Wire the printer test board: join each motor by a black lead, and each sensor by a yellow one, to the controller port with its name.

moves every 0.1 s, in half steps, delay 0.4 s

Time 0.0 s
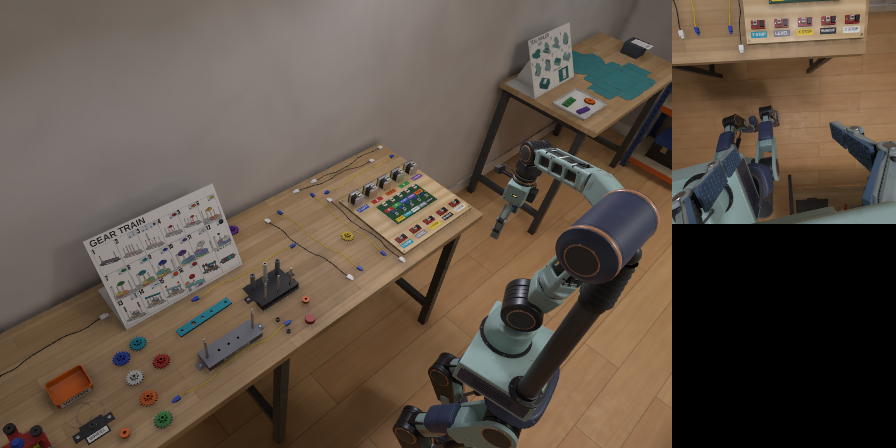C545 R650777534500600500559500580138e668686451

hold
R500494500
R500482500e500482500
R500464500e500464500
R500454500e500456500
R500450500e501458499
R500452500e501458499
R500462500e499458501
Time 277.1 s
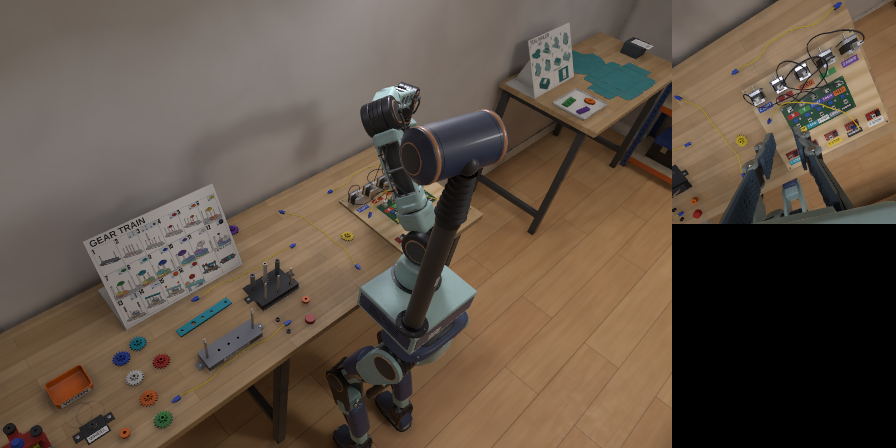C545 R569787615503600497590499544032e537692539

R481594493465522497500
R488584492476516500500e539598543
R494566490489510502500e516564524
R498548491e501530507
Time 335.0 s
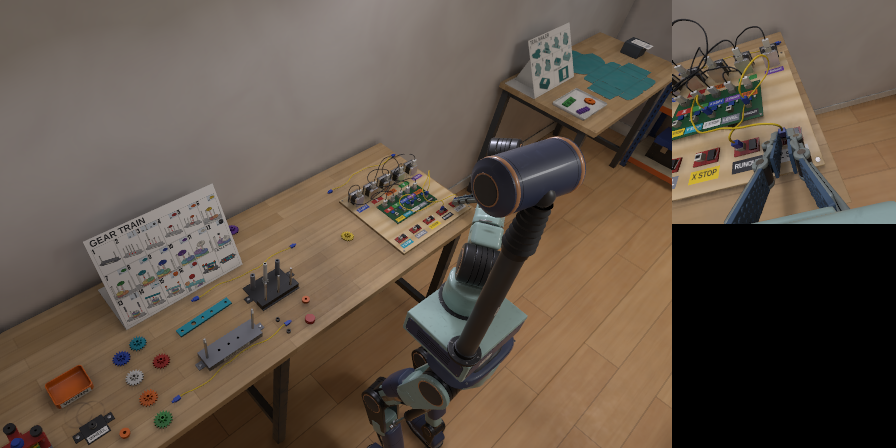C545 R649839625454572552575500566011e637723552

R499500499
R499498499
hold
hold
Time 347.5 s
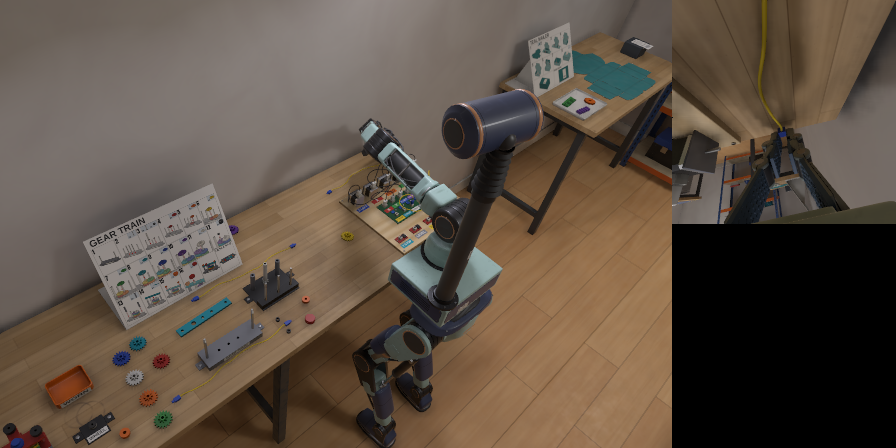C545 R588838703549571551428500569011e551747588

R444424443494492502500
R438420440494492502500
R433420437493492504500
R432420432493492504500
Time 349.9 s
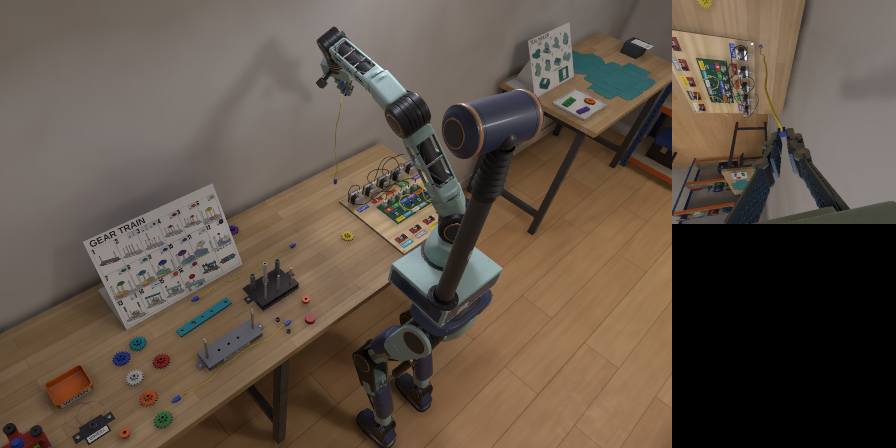C545 R523727638526581552411499545011e555682530

R494486484499502501500
R496492487499502501500
R499498493
hold
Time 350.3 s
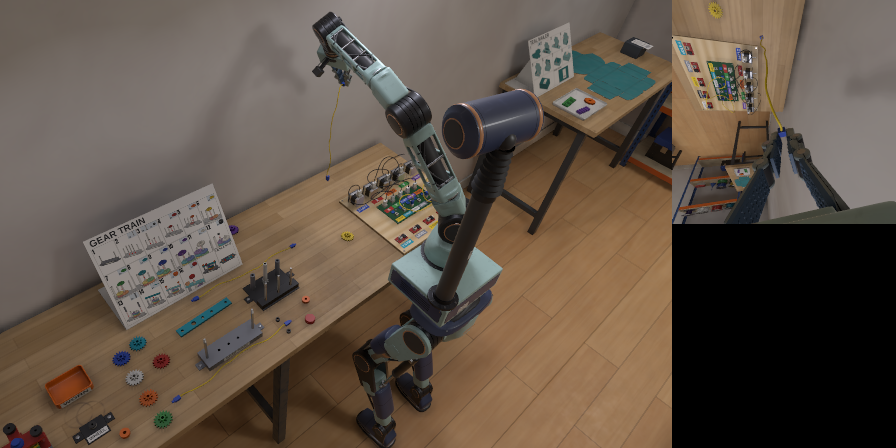C545 R521717632527582551411500546011e555682530

R500502500
hold
hold
hold
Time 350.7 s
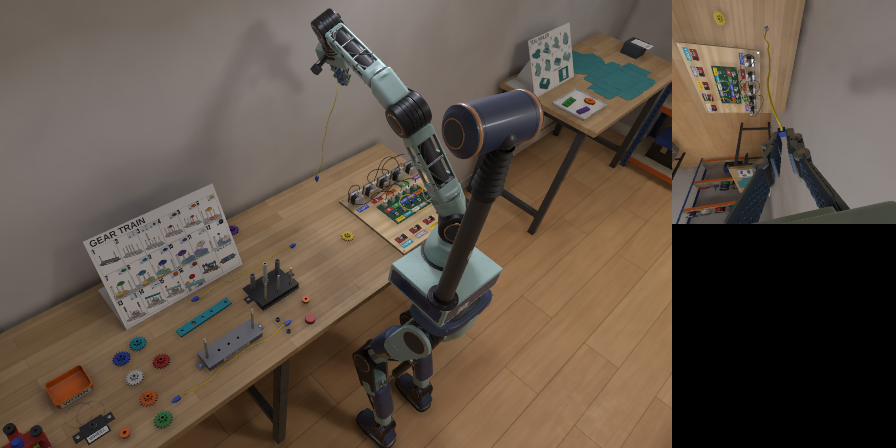C545 R520716630527582550412500547011e555682530

hold
hold
hold
hold
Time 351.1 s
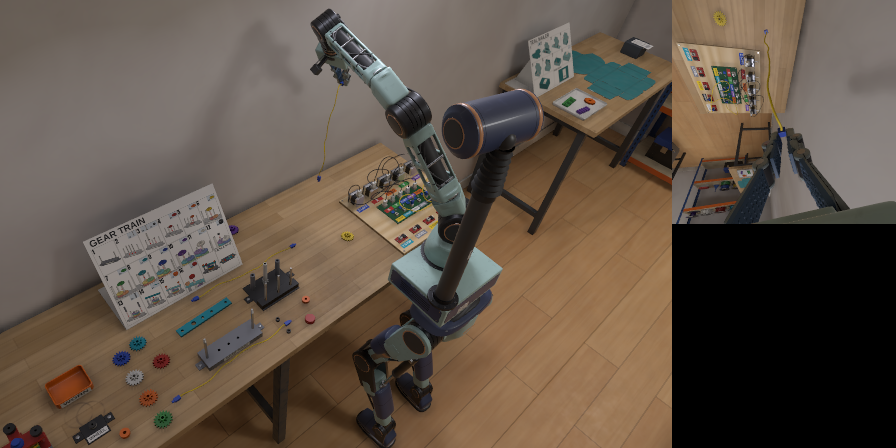C545 R520716630527583550412500547011e555682530

B498501500
B492505500
B481510500
B469516500
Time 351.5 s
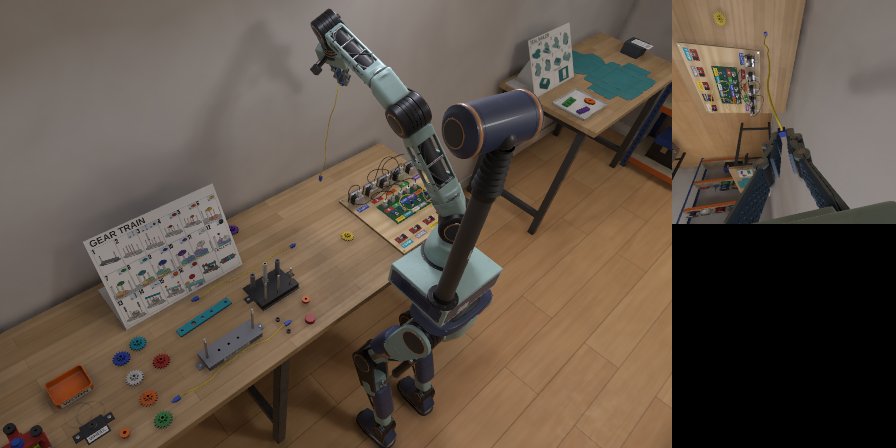C545 R520716630527582550412500547011e555682530

B458522500
B451527499
B447529499
B446529500
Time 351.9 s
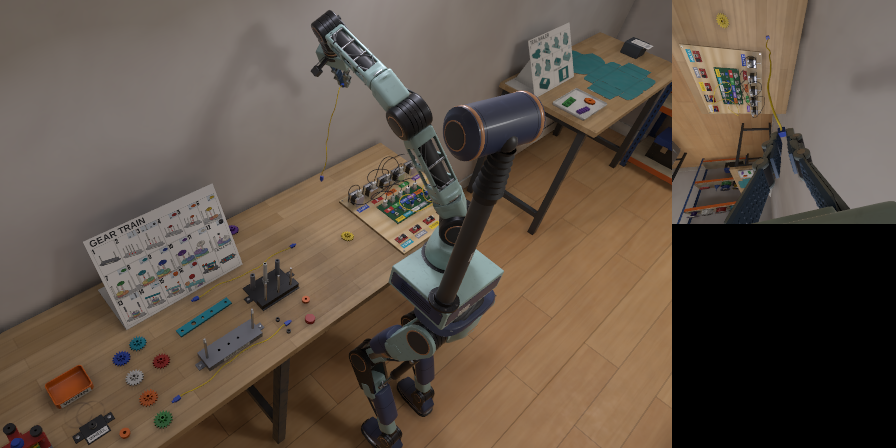C545 R521716627527583549412500547011e556682526

B446529500
B449528499
B456524499
B464519500
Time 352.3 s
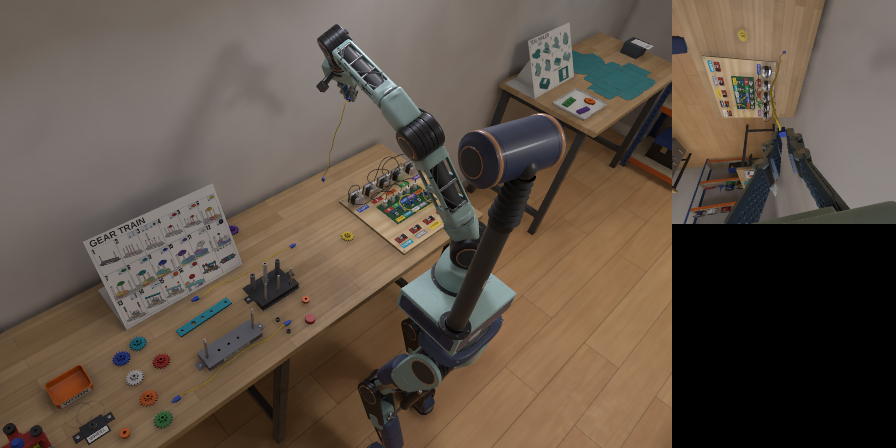C545 R526716604527582550412500547011e560682503

B475513500
B487507500
hold
hold
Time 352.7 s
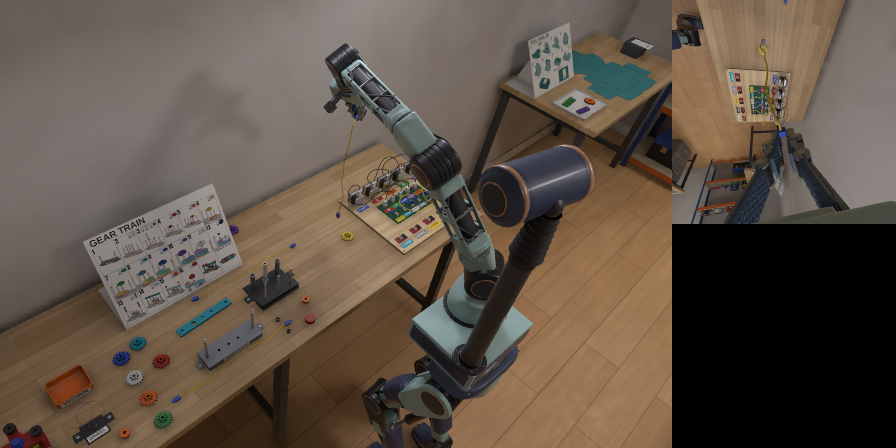C545 R531716579527582550412500548011e566682479

hold
hold
hold
hold
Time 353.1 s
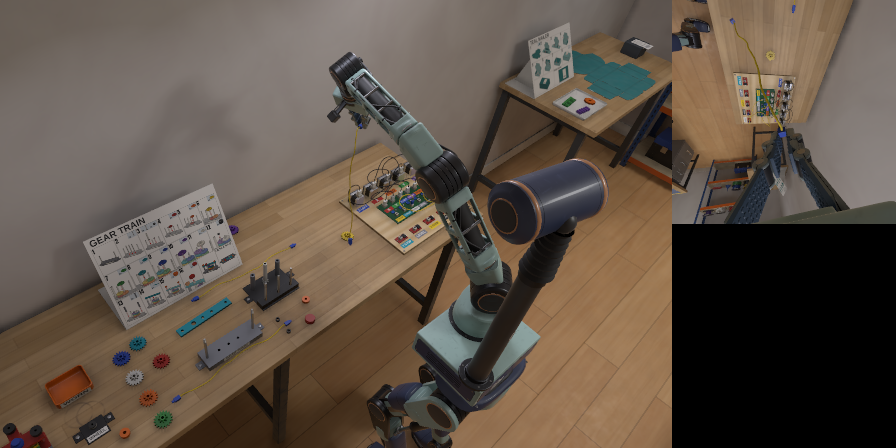C545 R532716571527582550412500547011e567682471

hold
hold
hold
hold
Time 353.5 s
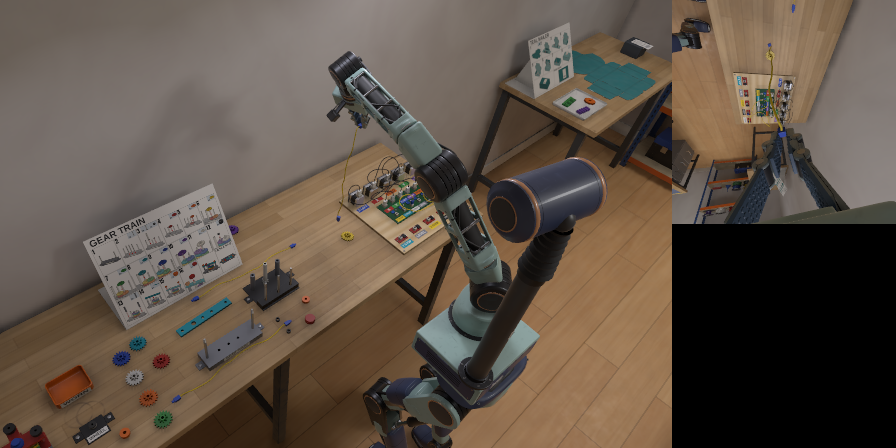C545 R532716572527582550412500548011e567682471

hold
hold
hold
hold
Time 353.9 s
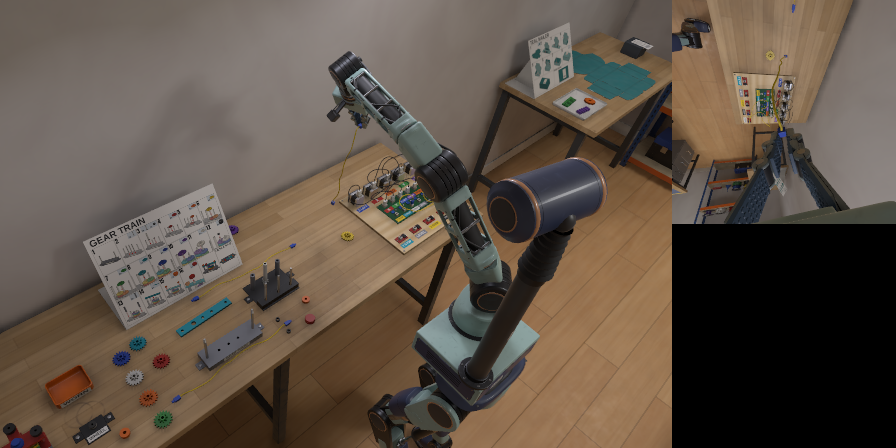C545 R532716572527582550412500548011e567682471

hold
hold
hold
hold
